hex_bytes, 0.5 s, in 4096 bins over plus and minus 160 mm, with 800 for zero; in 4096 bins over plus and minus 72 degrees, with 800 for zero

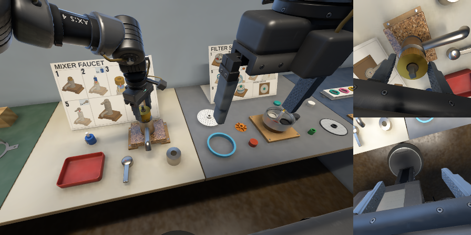R 122 149 166, 0 100 0, 98 0 20, 110. L -128 390 417, 0 100 0, -40 0 -92, 61. Base. Camera 541, 0 71 70, 100 0 0

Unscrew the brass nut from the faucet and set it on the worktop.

8008008008008008000008008008007FC8006B4A2C800800800
